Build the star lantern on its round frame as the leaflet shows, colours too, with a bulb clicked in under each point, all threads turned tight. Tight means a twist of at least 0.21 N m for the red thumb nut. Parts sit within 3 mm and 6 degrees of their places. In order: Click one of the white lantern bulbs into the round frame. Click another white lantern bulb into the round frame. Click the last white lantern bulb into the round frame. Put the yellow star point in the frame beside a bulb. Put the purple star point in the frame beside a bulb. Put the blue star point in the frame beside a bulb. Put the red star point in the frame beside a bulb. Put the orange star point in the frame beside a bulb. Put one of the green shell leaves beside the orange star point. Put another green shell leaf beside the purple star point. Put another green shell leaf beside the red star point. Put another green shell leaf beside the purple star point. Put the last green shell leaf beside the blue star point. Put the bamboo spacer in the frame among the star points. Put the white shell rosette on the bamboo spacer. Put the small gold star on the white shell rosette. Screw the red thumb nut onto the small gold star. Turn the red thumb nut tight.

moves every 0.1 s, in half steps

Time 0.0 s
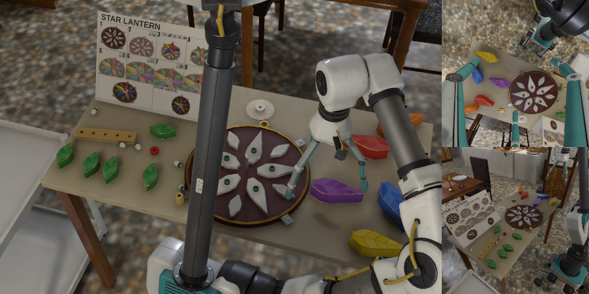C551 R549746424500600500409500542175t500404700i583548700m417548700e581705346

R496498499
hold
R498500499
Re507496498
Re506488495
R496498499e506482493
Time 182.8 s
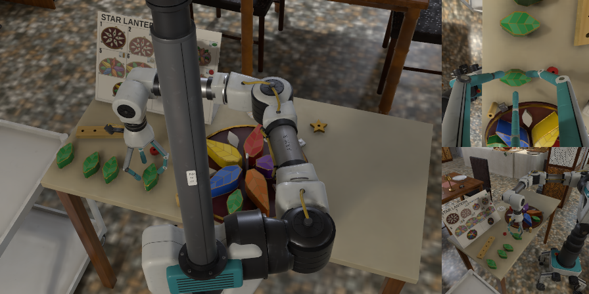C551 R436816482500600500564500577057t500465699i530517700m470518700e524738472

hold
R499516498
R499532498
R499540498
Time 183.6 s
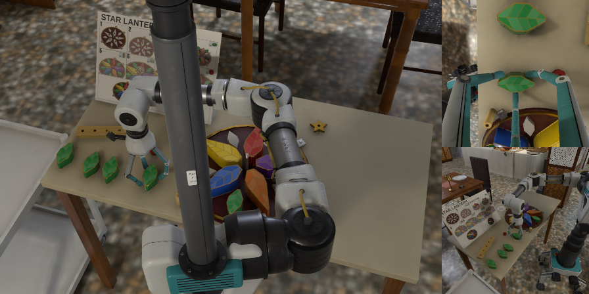C551 R436823482500600500564500577057t500465699i530517700m470518700e524742471

Rt500502500i497499500m503498500
Rt500504500i495497500m504497500
Rt500504500m504497500
Rt500504500i495497500m505497500
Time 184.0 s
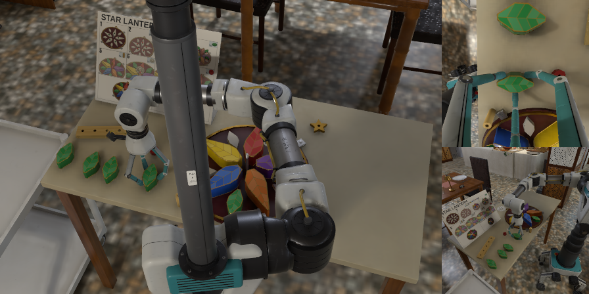C551 R436823482500600500564500577047t500469699i526514700m474515700e524742471

Rt500504501i499500500
Rt500501500i498499499m502499499
Rt500503499i493496498m506497498
Rm506496498
Ri494497499
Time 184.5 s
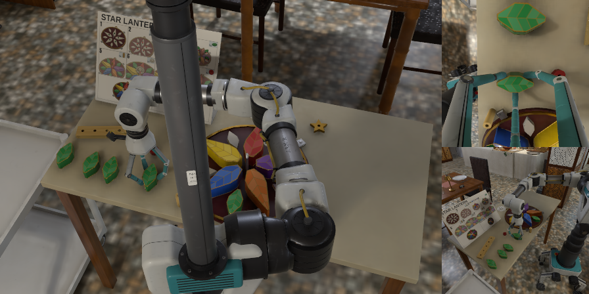C551 R436823482500600500564500577046t500470699i525513699m474514699e524742471

Ri494498499
Rt500503499
Ri495499499
hold
hold
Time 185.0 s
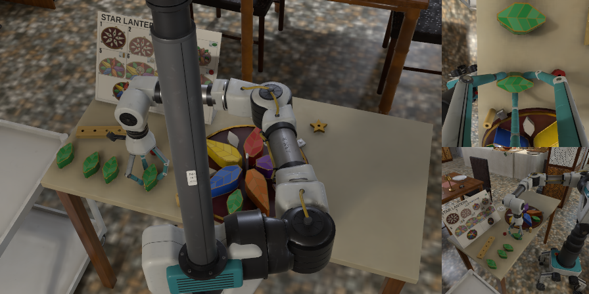C551 R436823482500600500564500577046t500470699i524514699m474514700e524742471

R499472498
R499446498
R499422498
R503414497
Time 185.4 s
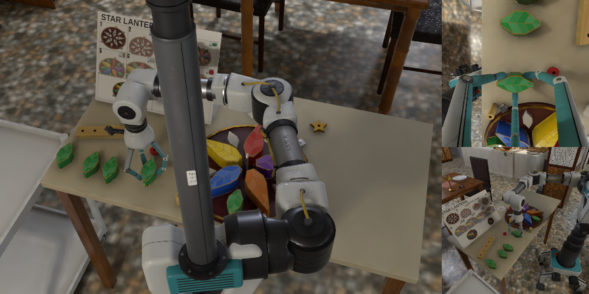C551 R436817482500600500564500577046t500470699i524514699m474514700e524738472

R524414503500506500500
R555422512500512500500
R596444522500522500500
R627468530498528499500
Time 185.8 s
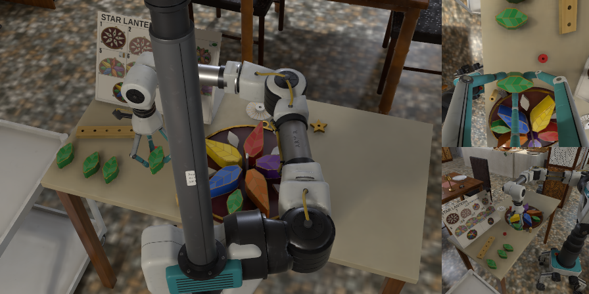C551 R446804484499600501570500572046t500470699i524514699m474514700e532732472

R648484534499532498500
R654492536499534498500
R655492534499536498500
R655494534500536500500
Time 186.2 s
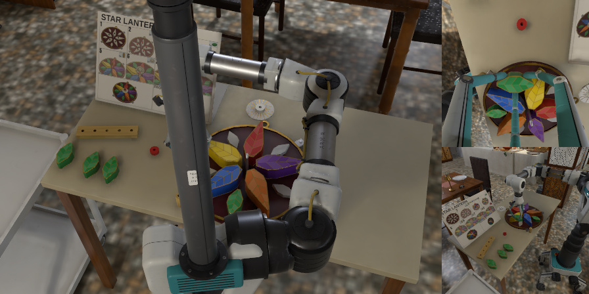C551 R468803489500600500581500559046t500470699i524514699m474514700e555731470

R655494534500534500500
R654494536501534498500
R654494536499534498500e616494447
R654492536499536498500
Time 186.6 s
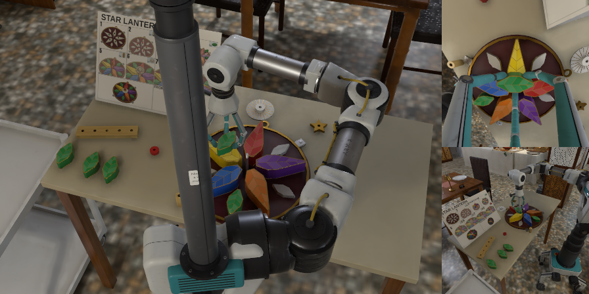C551 R497802496500600500592500539046t500470699i524514699m474514700e577731462

R654492536499536498500
R655496534499534498500
R650504535501534498500
R639518531501530498500
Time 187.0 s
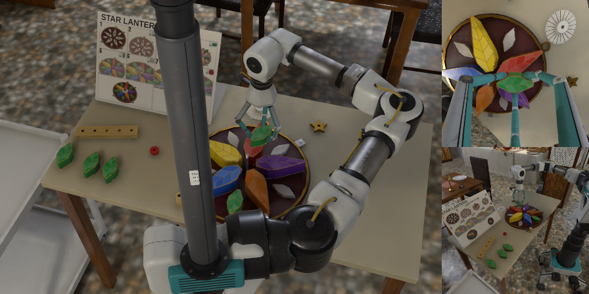C551 R523802502500600499598500520046t500470699i524514699m474514700e593731452

R604548523501524498500
R567574514501516498500
R531580507
R510566501
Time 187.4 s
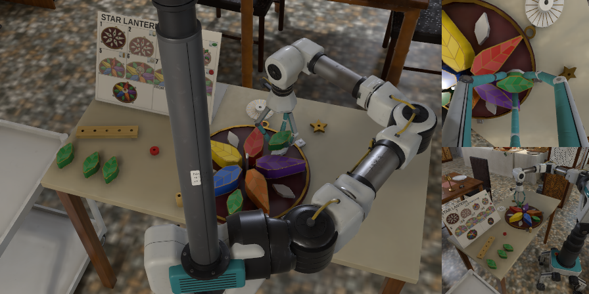C551 R535813505500600499599500511046t500470699i524514699m474514700e600736446

R501538498
R499516498m507498499
hold
hold
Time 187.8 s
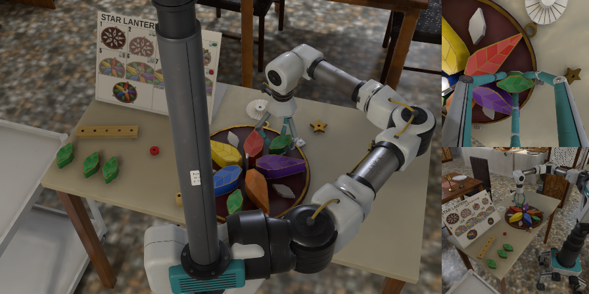C551 R535817505501600499599499511046t500470699i525514699m474515700e600738446

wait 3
R496504499
R498510499
R498516499
R498518499
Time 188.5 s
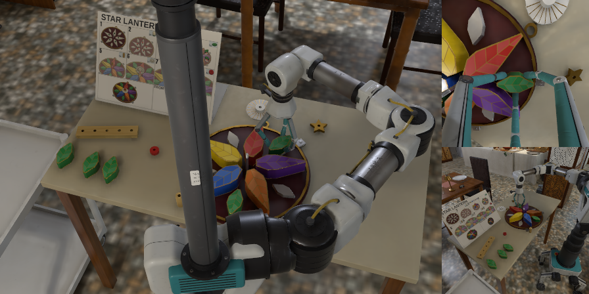C551 R535818505501600499599499511046t500470699i525514699m474515700e600738446

R498518499
R499516498
R499510498
hold
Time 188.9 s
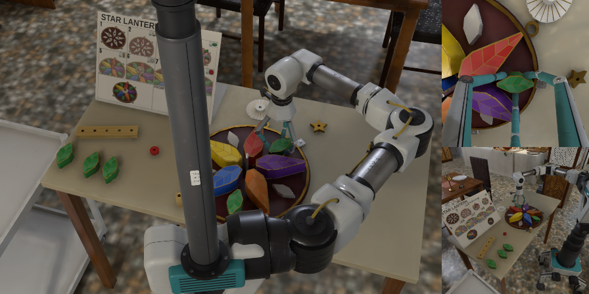C551 R535821505501600499599499511046t500470699i525514699m474515700e600740446

Ri494499499m506496498
hold
hold
R499498498498500499500t500501500i497499500m503498500
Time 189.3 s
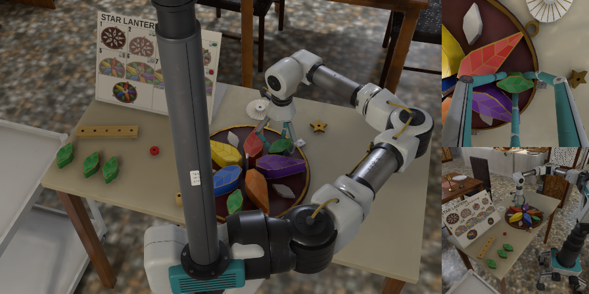C551 R535822505501600500599499511046t500470699i524514699m474514699e600740446

Rt500501500i500499500m501500500
Rt500499500i501500500m500501500
Rt500498500i502501500m499501500
Rt500497500i502502500m498501500
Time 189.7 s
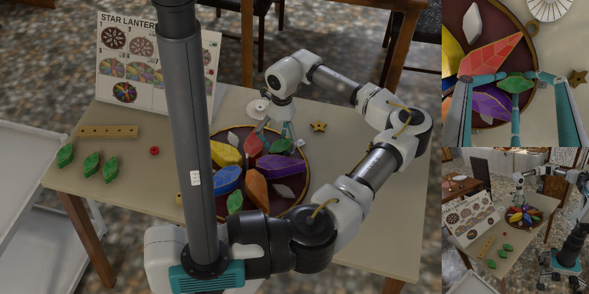C551 R535822505501600499599499511049t500469699i526515700m472516700e600740446

Rt500497500
R496498499t500497500i501501500
Rt500497500
R496482499t500496500e499488502
R496454499502500499500
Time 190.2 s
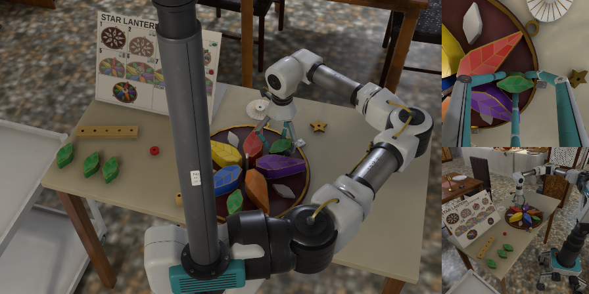C551 R535821505501600499599499511053t500467698i527516700m471516700e600740446

R492426498t500496501
R486406498502500501500t500499501
R461412499t500502501i502501500m499501500
R422438502t500502500
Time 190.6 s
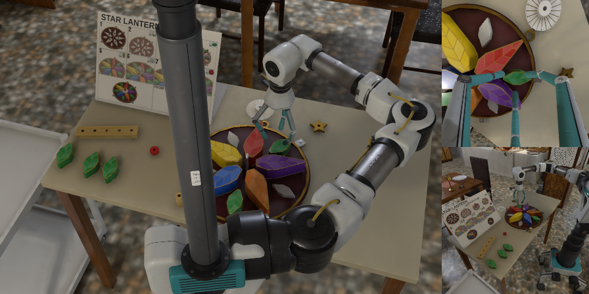C551 R532807506500600500599500511054t500466700i528516700m471517700e599734447

R382466502
R358490505
R353502504
R359506504e399500559
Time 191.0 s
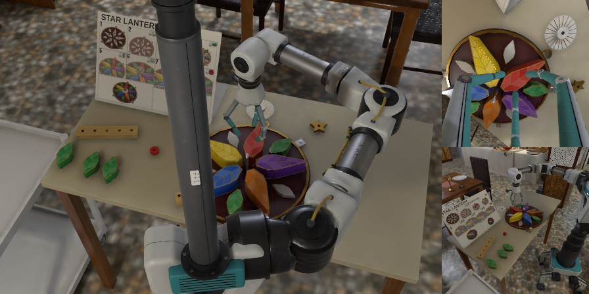C551 R509806507501600499599499511055t500466699i529517700m470517700e585733457

R380506502
R410504500
R444502498
R471500498
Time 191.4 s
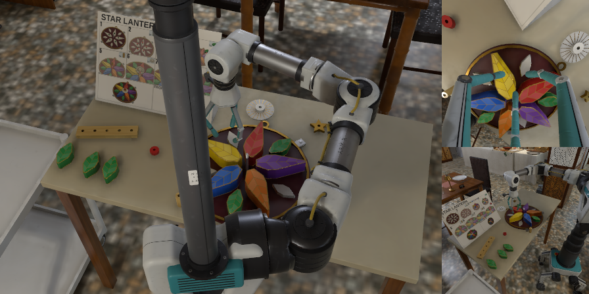C551 R495807507501600499599499511055t500466699i529517700m470517700e573733464

hold
hold
hold
B500500501
B499508507
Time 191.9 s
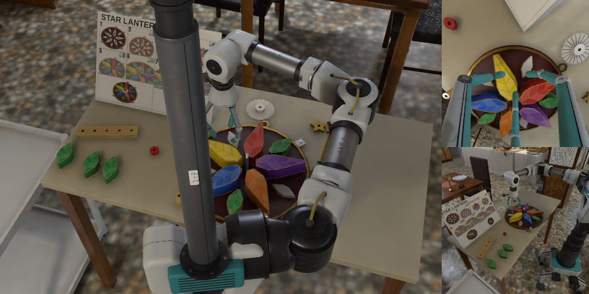C551 R494807507500600500599500512055t500466699i529517700m470517700e572733464

B497522520
B495538534
B493551545
R482496497 B492559551
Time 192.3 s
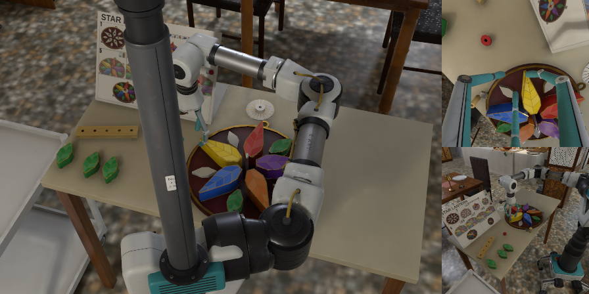C551 R463807503500600499598500522055t500466699i529517700m470517700e548733469

B492559553
B492554550
B493544542
B495530530
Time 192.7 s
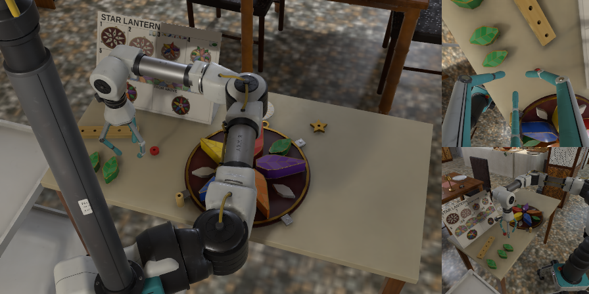C551 R421806493502600500594498535055t500466699i529517700m470517700e510733470

B498514516
hold
hold
hold
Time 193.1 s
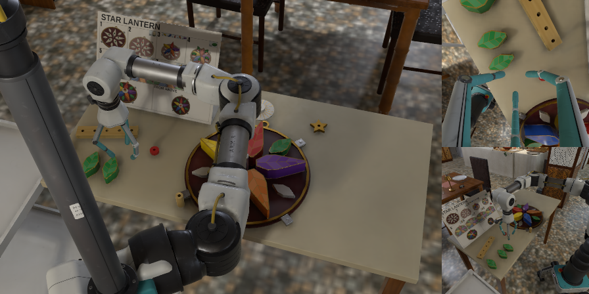C551 R419807493501600500593499536055t500466699i529517700m470517700e506733470

hold
hold
hold
hold
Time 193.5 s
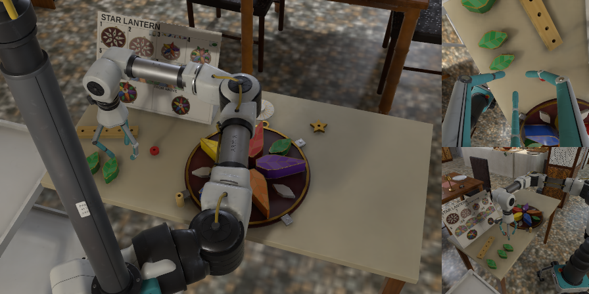C551 R419807492500600500593500536055t500466699i529517700m470517700e504733470

hold
hold
R481512494500480500500t500499500i501501500
R459526490500460500500
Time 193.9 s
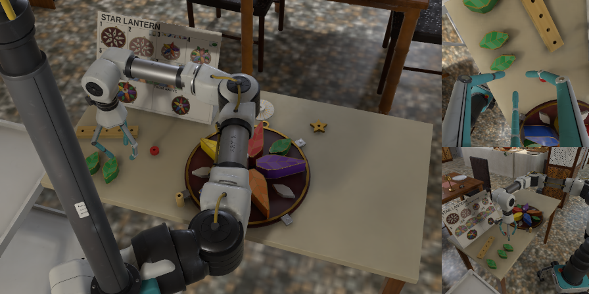C551 R417807492501600500591500541056t500466699i529517700m470517700e504733470

R439542486500440500500
R432546484500434500500
R441538487501442502500
R455528489501456502500
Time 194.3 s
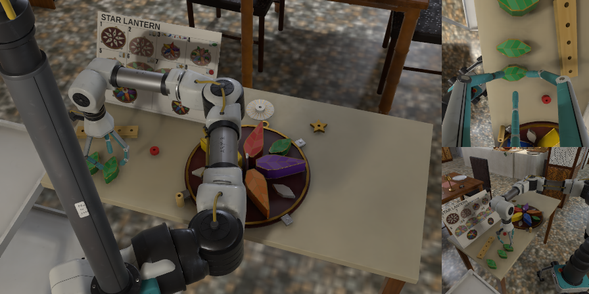C551 R407815490500600500572500569056t500465699i530518700m470517700e495737471

R477514493
hold
hold
R499498498
R499498498
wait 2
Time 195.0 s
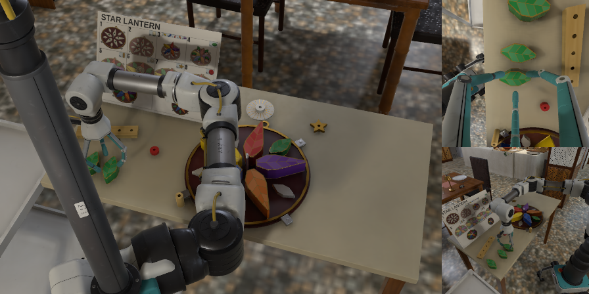C551 R405816490500600500567500574056t500465699i530518700m470517700e492738471

hold
hold
R497498497
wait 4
R497514497501498498500
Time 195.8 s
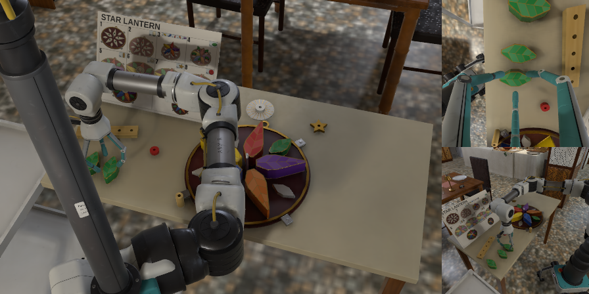C551 R405816490500600500567500574056t500465699i530518700m470517700e492738471

R497530497
R497540497
R499536498
R499524496
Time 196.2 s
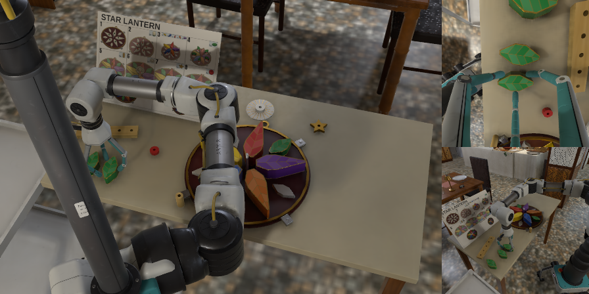C551 R405822490501600500566500575056t500465699i530518700m470517700e491741471

R499510498
hold
R499498498t500502500i497498500m503498500
Rt500504500i495497500m505497500
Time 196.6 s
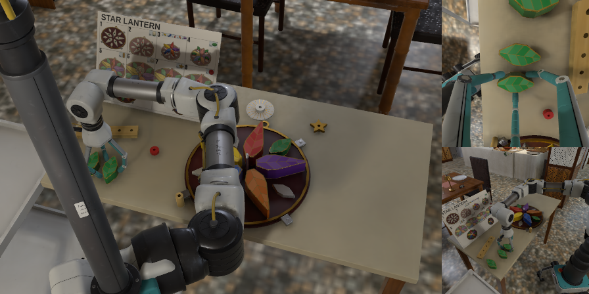C551 R405823490501600500566500575055t500466699i529517700m471517700e491742471

Rt500505500
Rt500504500i495497500m505497500
Rt500500501i499499499m501499499
Rt500503499i494496498m507496498
Rt500504499i494497498
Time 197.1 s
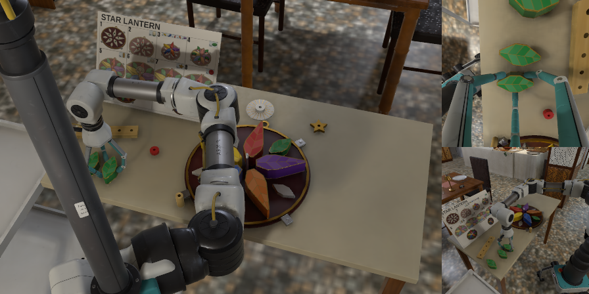C551 R405823490501600500566500575048t500469700i526515700m474515700e491742471

Rt500505499
Ri494498499
hold
hold
R499474498
